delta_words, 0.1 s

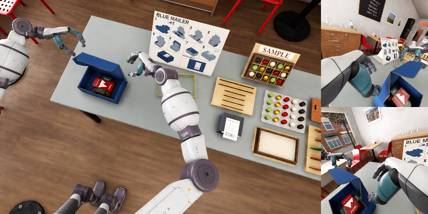R -135 940 506, -73 68 1, -5 -7 100, 52, tips 22 22 153, 30 94 154, 6 95 154. L -433 943 618, 58 68 -44, -66 8 -75, 52, tips 22 -22 153, 30 -94 155, 6 -94 155. Base. Camera 1936, 2 96 29, 100 -2 0

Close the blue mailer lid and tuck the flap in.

R left 11 away 2 tipaway 0 open 1t500500500m500500500 L right 9 near 4t500500500m500501500 B500500500
